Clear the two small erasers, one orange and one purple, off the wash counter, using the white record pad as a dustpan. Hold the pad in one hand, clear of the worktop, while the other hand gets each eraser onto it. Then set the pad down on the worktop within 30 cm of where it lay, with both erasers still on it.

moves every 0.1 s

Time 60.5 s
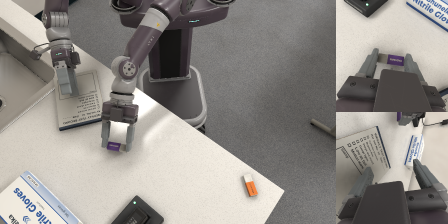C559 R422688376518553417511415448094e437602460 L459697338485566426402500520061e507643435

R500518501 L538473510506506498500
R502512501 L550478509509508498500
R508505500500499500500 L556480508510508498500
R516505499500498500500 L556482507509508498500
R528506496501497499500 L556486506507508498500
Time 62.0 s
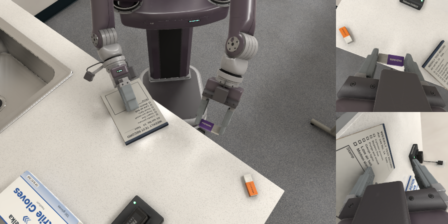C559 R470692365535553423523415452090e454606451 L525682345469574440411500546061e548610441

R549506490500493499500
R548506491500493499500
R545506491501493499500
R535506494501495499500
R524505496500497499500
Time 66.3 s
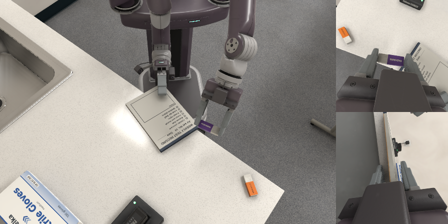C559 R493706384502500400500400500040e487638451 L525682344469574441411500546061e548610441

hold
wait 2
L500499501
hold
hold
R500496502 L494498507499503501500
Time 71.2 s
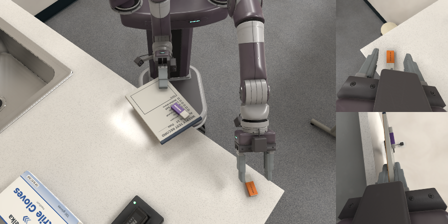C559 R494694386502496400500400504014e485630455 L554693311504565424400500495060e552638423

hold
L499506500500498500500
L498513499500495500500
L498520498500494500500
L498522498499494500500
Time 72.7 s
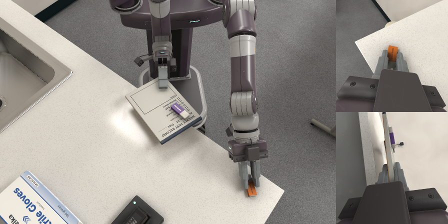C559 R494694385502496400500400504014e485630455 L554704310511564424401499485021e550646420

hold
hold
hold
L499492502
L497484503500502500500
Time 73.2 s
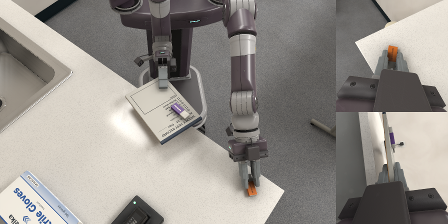C559 R494694385502496400500400504014e485630455 L554702310511564424401500485021e550645421

L489474509500506500500
L480469517500510500500
L470467524500515500500
L464469529500518500500
L462471531501520500500
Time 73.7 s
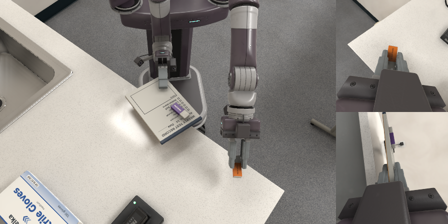C559 R494694386502496400500400504014e485630455 L541688320494564423400500508021e549626428

L461473532501521500500
L458480533501521500500
L457488535500521500500
L455494537500521501500
L456497537500520501500
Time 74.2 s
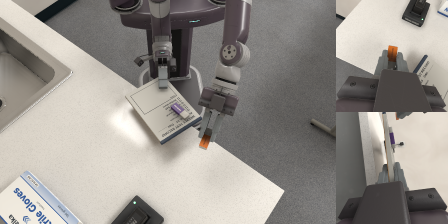C559 R494694385502496400500400504014e485630455 L522681336470564429408500539021e546613439

L455499538500520500500
L456500538500521500500
L455500539501521501500
L456500539501521501500
L456499539500521500500
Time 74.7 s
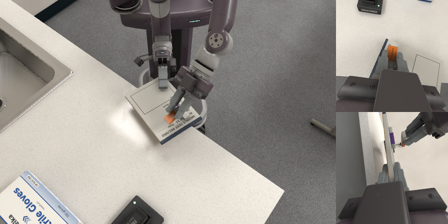C559 R494694385502496400500400504014e485630455 L498681357446564446430500571021e542608446

L458500539500520500500
L464506534501517500500
L471513526501514501500
L483520516500509501500
L493521507
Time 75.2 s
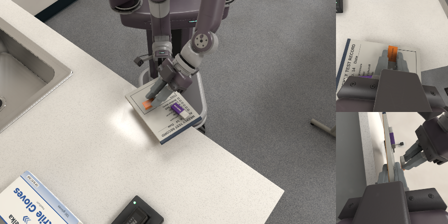C559 R494694385502496400500400504014e485630455 L484687370434564460448500585021e538609448

L499516503
L501509502
L501503501
hold
hold
hold
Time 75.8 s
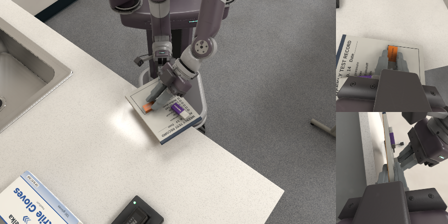C559 R494694385502497400500400503014e485630455 L484691370434564460448500585021e537612446

L500499501500500500523
hold
hold
hold
L500498501500500499500
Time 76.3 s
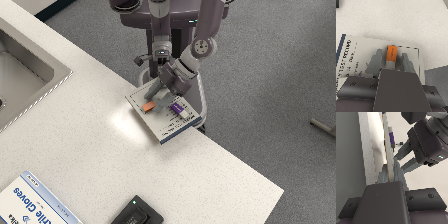C559 R494694385502496400500400504014e485630455 L484691370434564460448500585044e537612446

R500499501 L500496501501500497500
R500503500 L500497501502500497500
R499508500 L499502500502500497500
R498514499500500500500 L498509499502500496500
R498517499501500500500 L498515499502500496500
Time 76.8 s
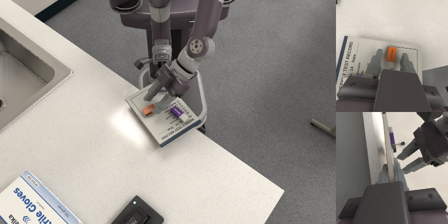C559 R493698385502496400500400504014e486633453 L484692369438569462448500585044e536612445

R498517499502500500500 L498517499503500497500
R499514500 L499515500502500497500
R500510501501500500500 L500511501502500496500
R500506502 L501507501502500496500
L501503501
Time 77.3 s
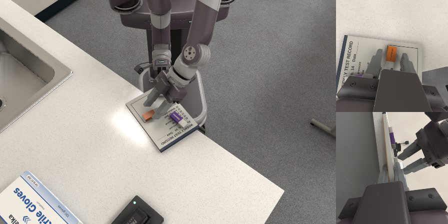C559 R493705384502499400500400501014e487638451 L483699369443575466448500586044e534615442

R500501501
L500500501500499499500
hold
L500499501500500500500
R500501501501500500520 L500501501
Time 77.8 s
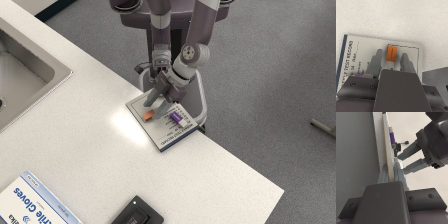C559 R493705384502499400500400501016e487638451 L483699369444575465448500585044e534615442

L500505501
L500509501
L500510501
R498499503 L499507500500500500500
R496499506 L497506497
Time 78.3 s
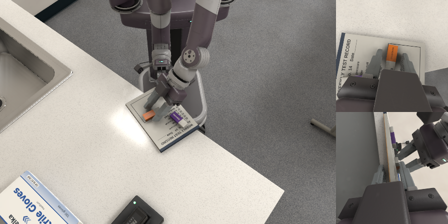C559 R493705385502500400500400500034e487638451 L483702369443575465448500585044e533617441

R492499511 L492506491
R489500516 L486506484
R488500517 L483506481
R490500513 L481506479
R494499508 L481506478
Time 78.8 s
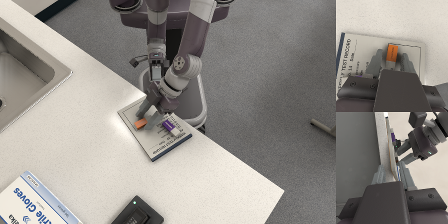C559 R488705393502500400500400500034e486637453 L476702360443575466448500585044e530622436

L482506478
L484506481
L488506486
R499500500 L492506492
hold
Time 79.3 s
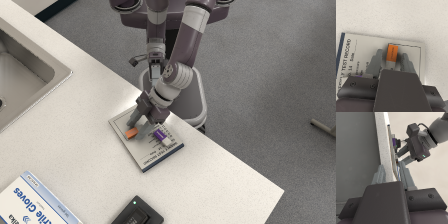C559 R488705393502500400500400500034e486637453 L470702353443575465448500585044e526630431

hold
L499506500
hold
R500497500500500500540 L499504500
R500493501500500500540 L499499500
R501486502500500500540 L500490501
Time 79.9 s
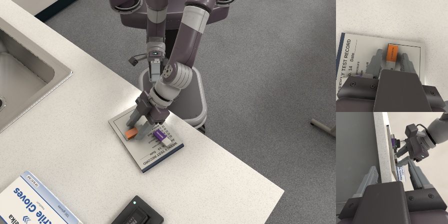C559 R488704393502500400500400500081e486636454 L470702353443575466448500585044e526630431

R502479502500500500522 L501478505
R502478503 L506470513
R502482504 L512470524
R501489503 L516472530500500500540
R501494501 L518474534500500500540
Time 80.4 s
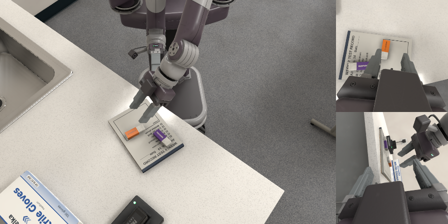C559 R488696394502500400500400500094e484628457 L474689361443575465448500585047e530617439

L516479530501500500540
L512484523501501499515
L507490514
L503496507
hold
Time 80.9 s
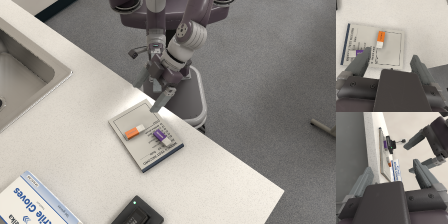C559 R488695394502500400500400500094e484627457 L479682370444575466448500586094e533607448

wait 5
R501499501
hold
hold
hold
R500500501
hold
hold
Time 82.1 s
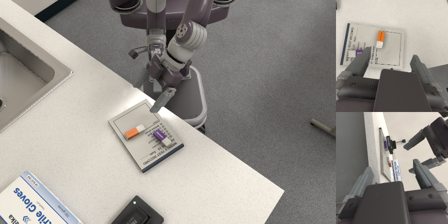C559 R489696394502500400500400500094e484628457 L479683370444575466448500586094e533607448

hold
hold
hold
hold
hold
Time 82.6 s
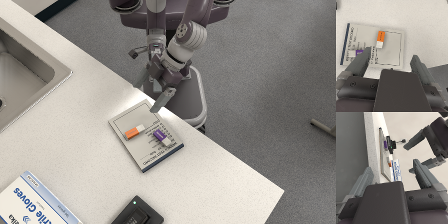C559 R489696394502500400500400500094e484628457 L479683370444575466448500586094e533607448

hold
hold
hold
hold
hold
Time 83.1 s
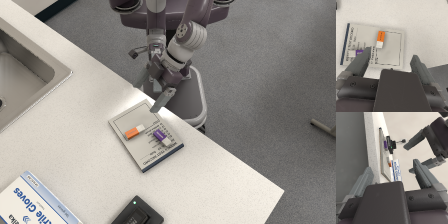C559 R489696394502500400500400500094e484628457 L479683370444575466448500586094e533607448

done
